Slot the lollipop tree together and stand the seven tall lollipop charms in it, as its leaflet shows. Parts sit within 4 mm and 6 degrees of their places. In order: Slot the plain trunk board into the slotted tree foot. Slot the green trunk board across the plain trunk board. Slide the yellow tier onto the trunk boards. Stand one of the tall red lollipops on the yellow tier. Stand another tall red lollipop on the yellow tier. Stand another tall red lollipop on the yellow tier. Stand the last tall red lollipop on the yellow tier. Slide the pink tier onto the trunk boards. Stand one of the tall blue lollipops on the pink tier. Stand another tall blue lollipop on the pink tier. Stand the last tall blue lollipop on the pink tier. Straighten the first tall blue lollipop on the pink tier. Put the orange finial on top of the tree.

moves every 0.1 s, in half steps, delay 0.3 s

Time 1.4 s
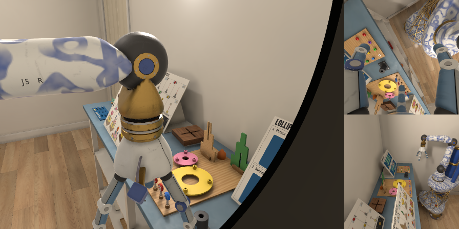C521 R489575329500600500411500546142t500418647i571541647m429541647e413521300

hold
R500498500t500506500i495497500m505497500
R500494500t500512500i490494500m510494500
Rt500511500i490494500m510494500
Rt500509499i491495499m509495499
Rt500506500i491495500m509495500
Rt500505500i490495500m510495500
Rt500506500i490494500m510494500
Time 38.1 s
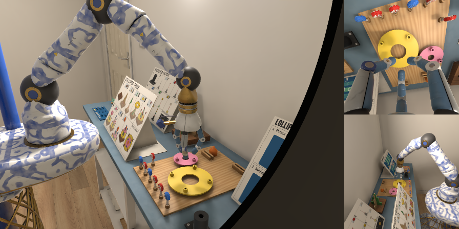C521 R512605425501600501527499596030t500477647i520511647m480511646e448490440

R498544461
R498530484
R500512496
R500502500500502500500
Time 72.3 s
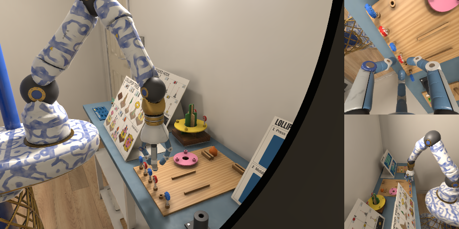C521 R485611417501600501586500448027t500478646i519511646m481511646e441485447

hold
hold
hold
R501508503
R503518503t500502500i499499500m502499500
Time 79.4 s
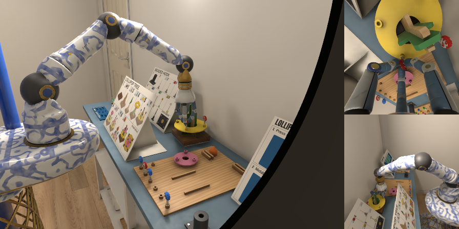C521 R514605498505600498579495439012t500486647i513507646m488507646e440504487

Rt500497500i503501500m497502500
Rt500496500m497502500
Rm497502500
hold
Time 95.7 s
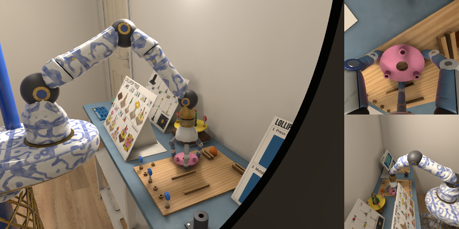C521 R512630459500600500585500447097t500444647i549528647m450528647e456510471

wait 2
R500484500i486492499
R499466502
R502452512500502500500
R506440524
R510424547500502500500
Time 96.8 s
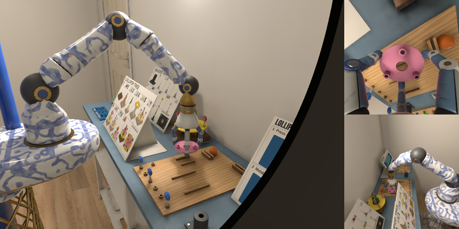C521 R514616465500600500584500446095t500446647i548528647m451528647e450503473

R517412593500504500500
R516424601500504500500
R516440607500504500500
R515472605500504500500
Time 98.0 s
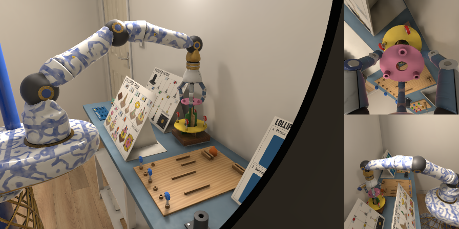C521 R520587514499600500580501440095t500446647i548528647m451528647e446511486

hold
R499500502501498498500
R500504504501494498500i487491498m513492499
R499506504500494500500
R499508502
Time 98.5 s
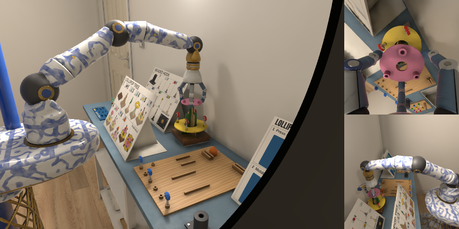C521 R521587514500600501580500440095t500446647i548528647m451528647e446511486

R500510500
R500512500
R500516500e498508510
R500520500
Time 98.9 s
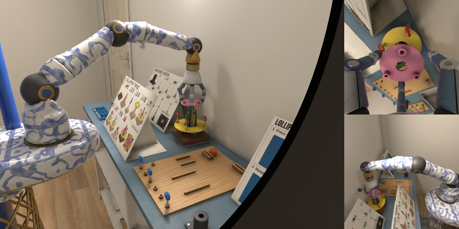C521 R521589515500600501582500443094t500445647i548527646m451527647e446511487

R500524500
R500528500
R500528500
R500526500
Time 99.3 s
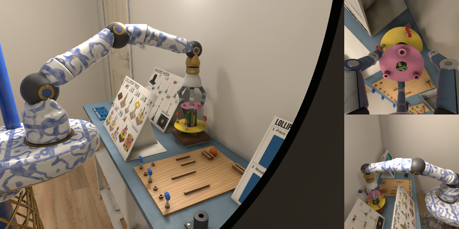C521 R521593515500600501582500443094t500445647i548527646m451527647e446513488

R500520500
R500514500
R500510500
R500506500
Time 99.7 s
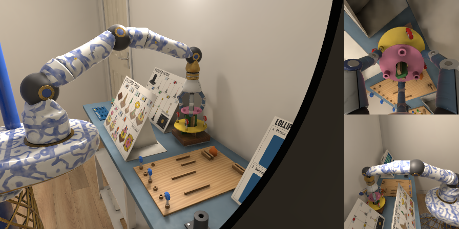C521 R521599515500600501582500443094t500445647i548527646m451527647e446515489

hold
hold
Rt500508500i490494500m510494500
Rt500503500i497498500m503498500
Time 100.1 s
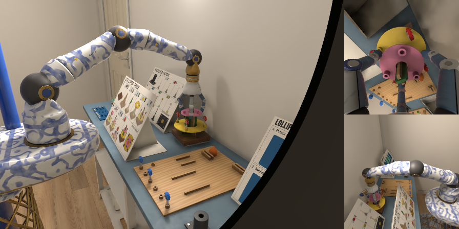C521 R521601515500600501582500443097t500444647i549527646m450528647e447516489

Rt500499500i501500500m499500500
Rt500499500i501501500m499501500
Rt500498500i501501500m499501500
Rt500498500i502501500m498501500
Rt500494500i505503500m495503500
Rt500495500i504503500m496503500
Rt500497500m498502500
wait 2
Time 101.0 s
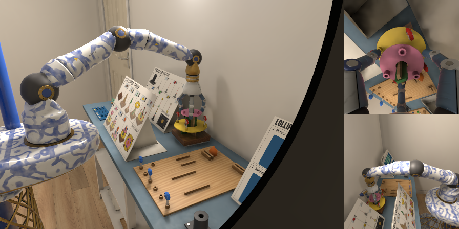C521 R521601515500600501582500443102t500441647i551529646m448529647e447516489

hold
R498478499t500498500i501501500m499501500
R498458499t500505500i497498500m502499500
R498452499t500511500i492495500m507496500
R500456496500498500500t500512500i489494500m510494500
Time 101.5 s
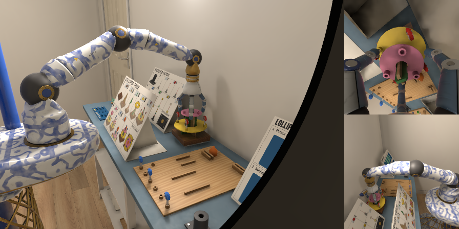C521 R521601515500600501582500443108t500438647i554531646m446531647e447516489

R495460479500494500500t500508500i489494500m510494500
R487466456500488500500t500504500i489494500m510494500
R477478422500478500500t500503500i489494500m510494500
R469490393501470498500t500504500i490494500m510494500
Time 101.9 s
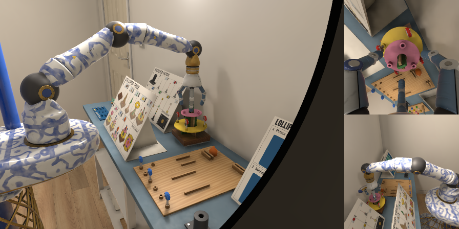C521 R521591514501600501583500444090t500448647i546526646m453527647e445512488

R465498377501464498500t500508500i490494500m510494500
R465504370499460497500t500512500i490494500m511494500
R465508366498456499500t500512500i490494500m511494500
R463510365498456499500t500513500i490494500m511494500
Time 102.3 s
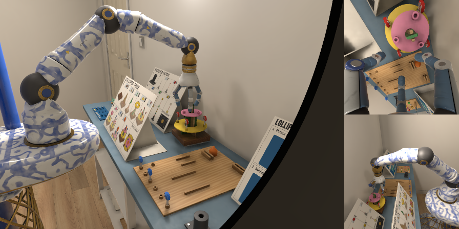C521 R515587496502600502591499459069t500453647i534520646m464520647e440499481

R461514369499456497500t500513500i496498500m505497500e487464441
R458520372499454497500t500512500i496498500m505497500
R446532382499454497500t500502499i496498499m504497499
R433544392497456497500t500504498i490494497m510494497
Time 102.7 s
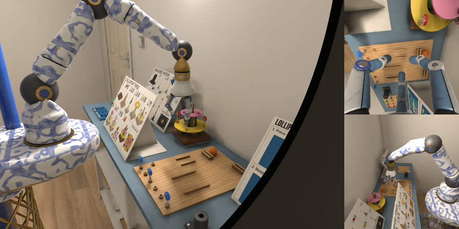C521 R508589467503600503600497491041t500468647i523513647m477514647e435487467

R423554401497458497500t500501500i499500500m501499500
R421560411498462499500t500506499i497499499m504498498
R429564425498468499500t500500501i503502502m497502501
R441564438498474499500t500501500i502501501
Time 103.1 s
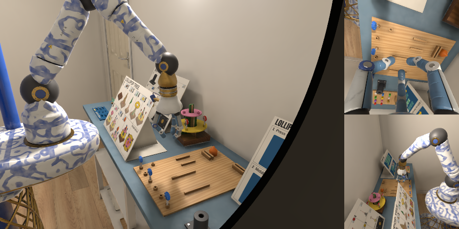C521 R495597442506600503597494525025t500476646i516509645m483509646e433481454

R462554461498484499500t500499501
R481540482498492499500
R493522495
hold
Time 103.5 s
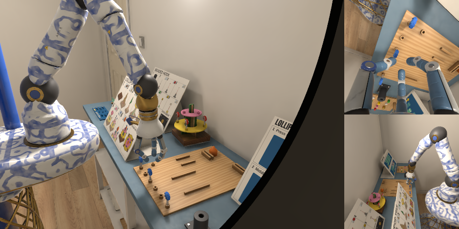C521 R481610426506600504589493545027t500478646i518511646m482510646e435480442

hold
hold
hold
R500510500
R501520503t500503500i498499500m502499500
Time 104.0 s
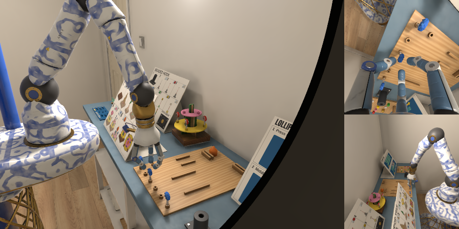C521 R480614425506600503588493547028t500478647i519511646m481511646e438482440

R501526503502500501500t500504499i497498499m503498499
R501526503t500502500i499499500m501499500
R499524502t500503499i497498499m503499499
R500518500501500498500t500503499i496498499m504498499
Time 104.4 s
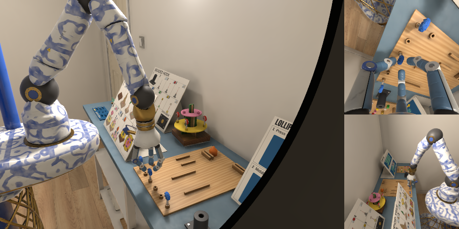C521 R480617425506600503588493547026t500479647i518511646m482510646e440483440

Rt500499500i500500501m500500501
Rt500498501
Ri502501501m498501501
R500500500t500502500i498499500m502499500
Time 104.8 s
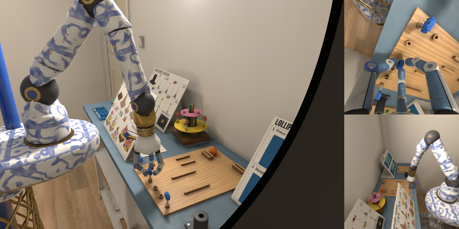C521 R480622426506600504588493547018t500483646i515509646m485509645e444486437

Rt500505500i495497500m504498500
Rt500505500
Rt500505500i495497500m504498500
Rt500501500i499499500m502499500
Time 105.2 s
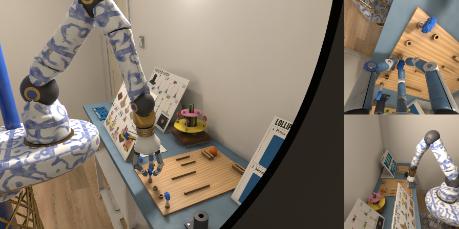C521 R480622426506600504588493547020t500482647i515509647m484509647e444486437

Rt500503498i495497497m504497497
Rt500504498m505497497
Rt500505498i494496497m506496497
Rm505497498
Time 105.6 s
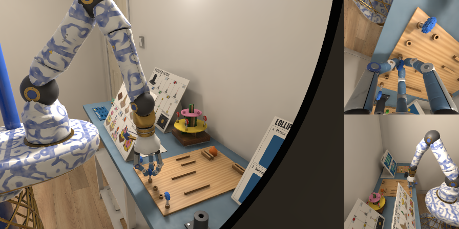C521 R480622426506600504588493547014t500485647i512507648m487508647e444486437

hold
hold
R500482500
R501464503
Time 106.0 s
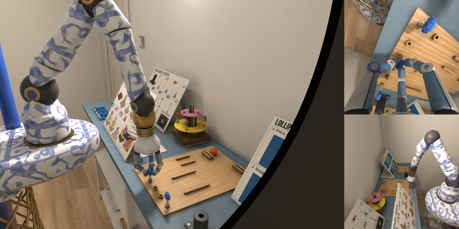C521 R480622426506600504588493547012t500485647i511507647m488507646e444486437

R508452512
R520444525499500502500
R537434547
R555424569497502501500
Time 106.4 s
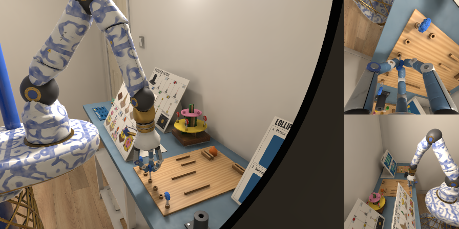C521 R480617426507600504588492547012t500485647i511507647m488507646e441484438

R565424581497504503500e478496556
R572426591e490504554
R572432595499502502500
R571436599499504502500t500505498i497496498m502497499
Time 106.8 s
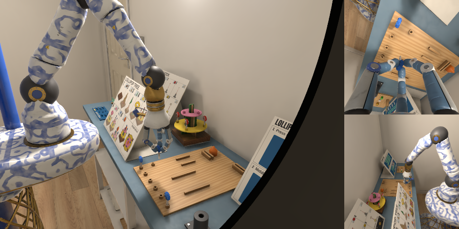C521 R489602438506600503588494546011t500485647i511507647m488507646e433479447

R566450606499504502500
R565464614499504502500
R563474619499504502500
R561480623
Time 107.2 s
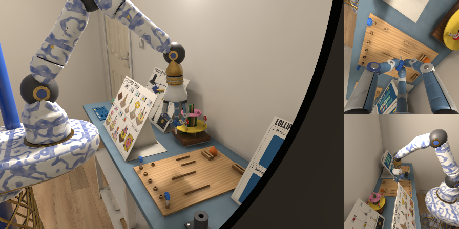C521 R503589456504600502589496544010t500485647i510507646m490507646e432481457

R560484625500502500500
R559488622500504500500i498495498m501497499
R556498614
R546510596502502501500
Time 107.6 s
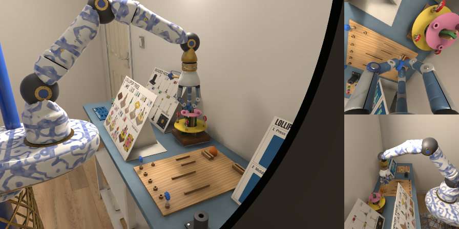C521 R517582484502600500591498542010t500485647i510507646m490507646e439490468

R531522564
R516528530
R506518511
Ri499496499m500498500
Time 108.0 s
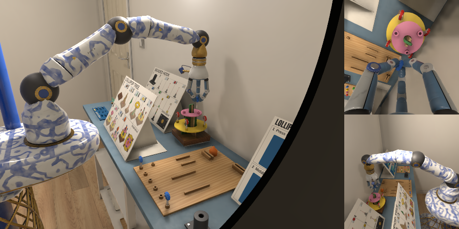C521 R527581506501600499592500540010t500485647i510506646m489506646e451508478

R500502500
hold
Rm500497499
hold
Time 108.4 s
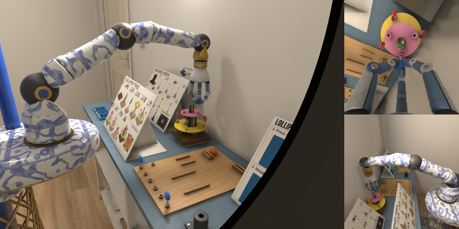C521 R529585510501600500592499540010t500485647i510506646m489506646e453513479

hold
R503500503495494502500
R504502506492490503500
R504506506493492502500
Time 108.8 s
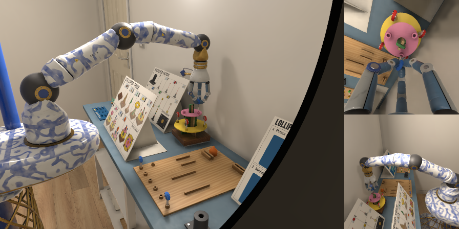C521 R529585510501600500592499540011t500485647i511506647m489506646e453513479

R501504503496496500500
R499504502
R500506500
R500506500
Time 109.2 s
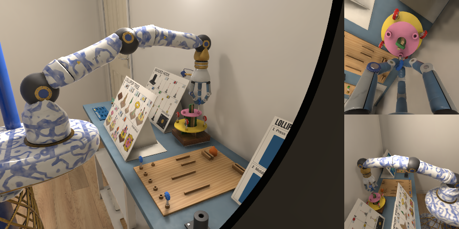C521 R529586511500600496589502545011t500485647i511506647m489506646e455517480

R500508500
R500508500
R500508500
R501506498
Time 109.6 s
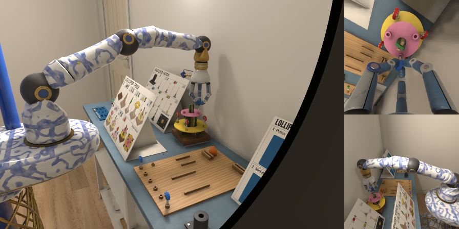C521 R529587511500600495589502545011t500485647i511506647m489506646e455519480

R501506498
R500504500
R500502500
hold
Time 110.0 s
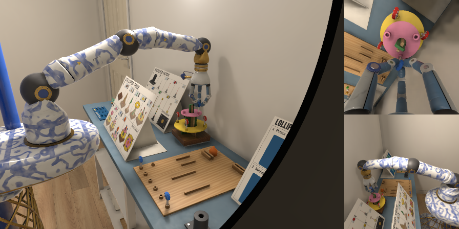C521 R530589510500600495589502545011t500485647i511506647m489506646e455519480

hold
hold
R500500500500496500500
R498500499502492501500
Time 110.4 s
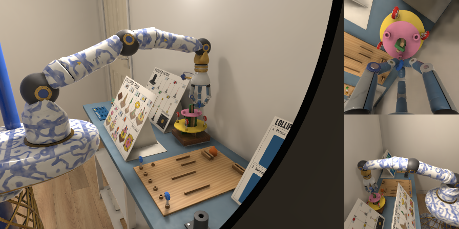C521 R530589510500600495589502545011t500485647i511506647m489506646e456519481

R498500499502490501500
R500498500502490501500
hold
hold
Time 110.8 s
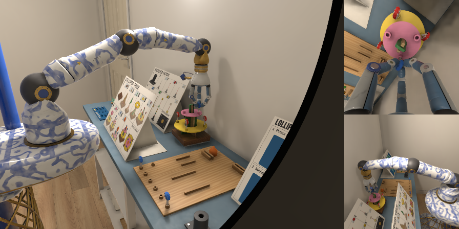C521 R529589510500600496587502548011t500485647i511506647m489506646e455519480

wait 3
Rt500503499i499498499m500499500
Rt500499500i499500500m501500500
Ri501500500m499501500
Rt500498500i502501500m498501500
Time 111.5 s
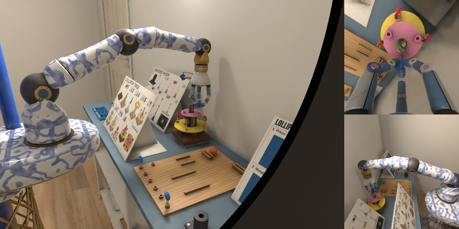C521 R529589511500600497586502551011t500485647i511506647m489506646e456518480

Rt500498500i503501500m497501500
Rt500497500i503501500m497501500
Rt500497499i505503500m496502500
Ri504502500m496502500
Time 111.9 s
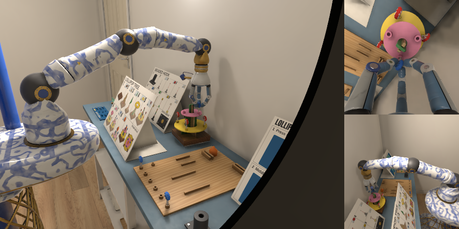C521 R529589511500600497586502551013t500483647i511507647m489507646e456518480

Rt500500499
hold
hold
hold
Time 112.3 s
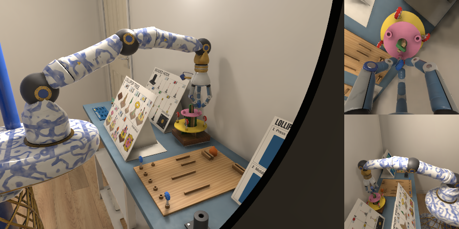C521 R529589511500600497586502551021t500480647i516509647m485509646e456518480

R500480500t500498500i502501500m498501500
R499460497
R498454495i502501500
R496460488
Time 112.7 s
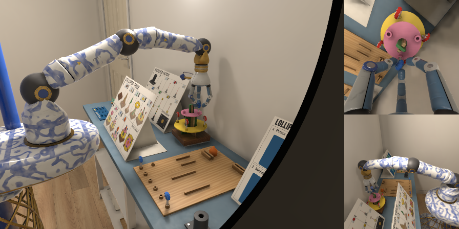C521 R529589511500600497586502551023t500480646i517510647m483510646e456518480

R488472459
R477486427e462428483
R469502398501500498500
R464518383501502498500
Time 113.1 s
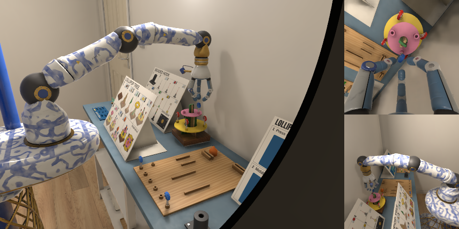C521 R529581509500600497586502551027t500478646i519511647m481511646e455515479

R463526376503502499500
R461528375
R461530375500502500500
R462532378501502498500
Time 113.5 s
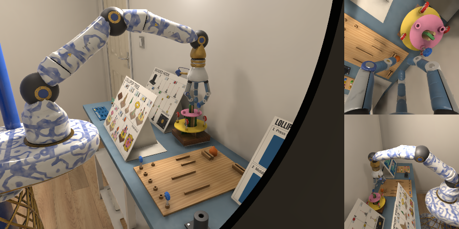C521 R524581489501600498586500551028t500478646i519511647m481511646e446499472

R463532376
R463532376503502499500
R464534378
R462536378501502498500
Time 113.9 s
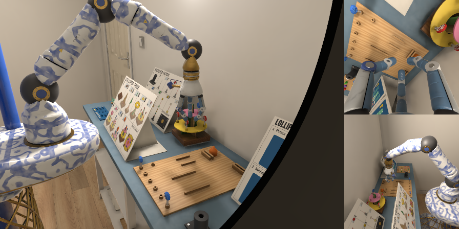C521 R517587465502600499587498550028t500478646i519511647m481511646e441489461

R463536376501502498500e506496451
R462536378501502498500e513502449
R465538381501502498500e516508444
R465540381501502498500e519512436
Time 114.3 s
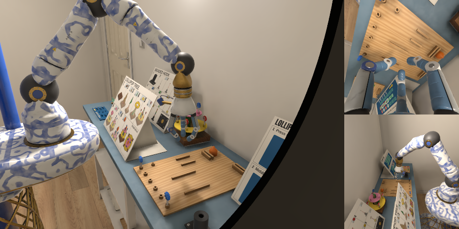C521 R509595438504600501587496549028t500478646i519511647m481511646e441485449

R467544392e522518438
R473548410501500498500e523524442
R484546442501500498500
R491536473
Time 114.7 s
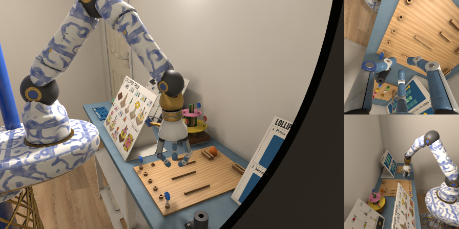C521 R500604408505600503588494548028t500478646i519511647m481511646e445487436

R497520492
hold
hold
hold
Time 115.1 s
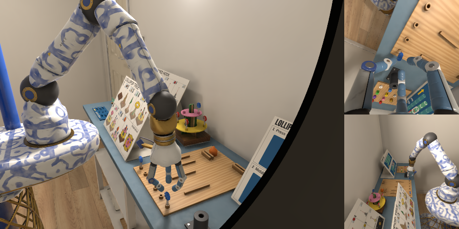C521 R496614395506600503588493548028t500478646i519511647m481511646e449491427

hold
R499508502
R501518503t500502500i498499500m502499500
R501526503t500502499i496498498m503499499
R501528503t500503499i494497498m505498498
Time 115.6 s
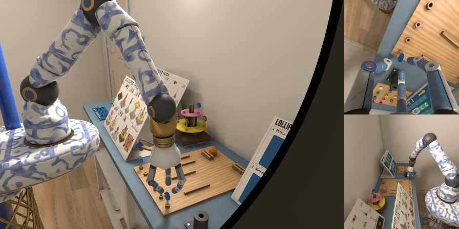C521 R496615395506600503588493548028t500478646i519511647m481511646e449492427

R499524502t500500501i499499500m501500500
R500518500t500502499i497498499m503498499
R500510500t500500501i502501502m498500502
Ri502501501m499500501
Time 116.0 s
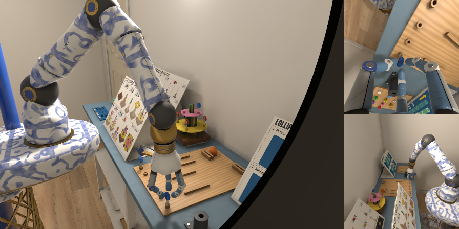C521 R496619395506600503588493548022t500480646i516509645m484510645e452494426

hold
Rt500502500i498499500m502499500
Rt500505500i496497500m504498500
Rt500505500
